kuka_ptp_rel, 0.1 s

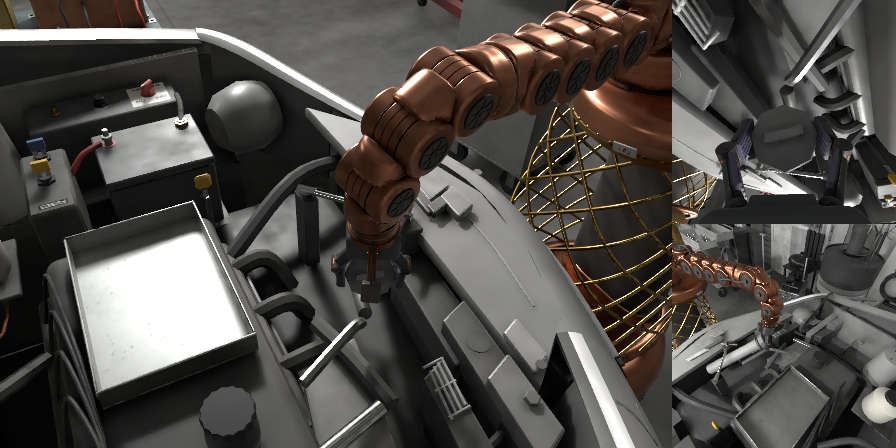R joints -24 31 4 -3 -8 36 -49, 739 164 217, -9 -17 -98, 88 -47 0, 74. Torso joints 603. Camera 1042 671 873, -32 -66 -68, -90 44 0

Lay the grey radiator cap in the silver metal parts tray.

PTP_REL {A1 -1.16, A2 -0.93, A3 0.79, A4 1.29, A5 0.35, A6 -1.33, A7 1.67}
GRIP(61.6)
